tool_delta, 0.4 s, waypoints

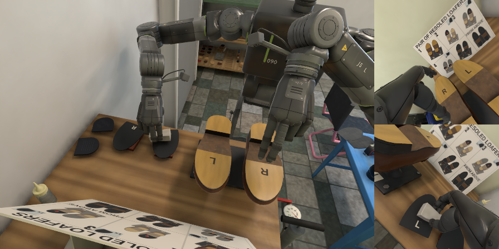R -75 531 494, 1 100 0, 1 0 -100, 18, tips 15 28 125, 24 62 126, 7 61 126, -9 41 65, -21 39 58. L 197 348 327, 0 100 0, 36 0 93, 96, tips 15 12 123, 23 -106 124, 6 -106 125, -10 -40 66, -21 -39 60. Base. Camera 578, 3 70 71, 100 -4 0

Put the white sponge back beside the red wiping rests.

R401466483500500526485t500505499i500498499m500497499r500500500l500500500 L500501499500500500500t500500500i500500500m500500500r500500500l500500501 B500500500
